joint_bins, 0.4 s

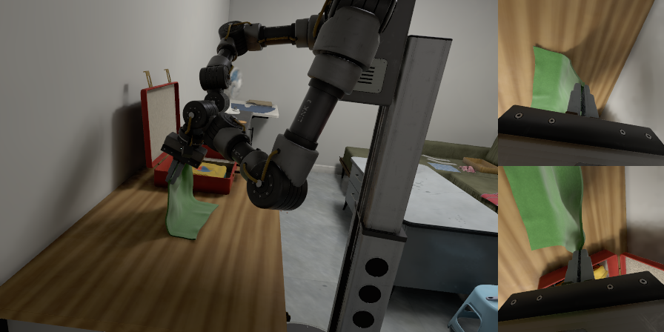R joints 85 10 -124 101 -51 -33 81, 510 -82 173, 36 7 -93, 92 10 37, 2. L joints 13 11 -40 110 29 -97 108, 485 138 172, 37 -2 -93, 93 10 37, 4. Torso joints 943. Base. Camera 135 973 520, 15 -94 -31, -98 -19 10

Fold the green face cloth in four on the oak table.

115 121 129 82 138 155 98 0 131 104 159 87 123 143 99 7 128 128 128 128
